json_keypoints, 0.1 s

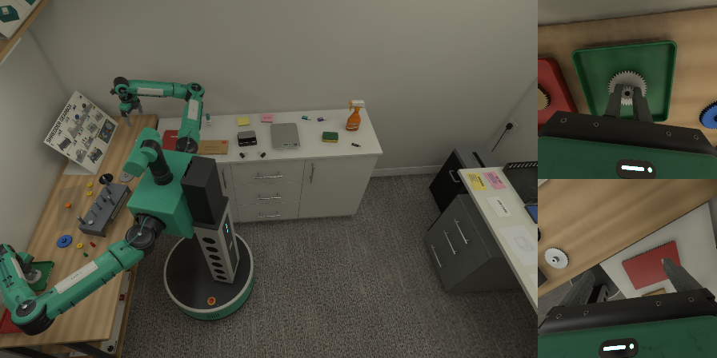R 457 -462 215, 1 0 -100, -8 -100 0, 110. L 593 414 27, 0 0 -100, 1 -100 0, 18. Base. Camera -552 720 1406, 13 -60 -79, -98 -20 0
{"right": {"points": [456.5, -462.0, 334.6, 462.1, -397.1, 214.7, 452.2, -526.7, 214.6]}, "left": {"points": [592.7, 413.5, 146.8, 592.7, 394.9, 26.8, 592.5, 432.4, 26.8]}, "base": [0.0, 0.0, 0.000]}

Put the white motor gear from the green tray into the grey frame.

{"left": {"points": [592.6, 413.2, 159.8, 592.7, 403.3, 39.8, 592.6, 423.4, 39.9]}, "base": [0.0, -0.1, 0.000]}
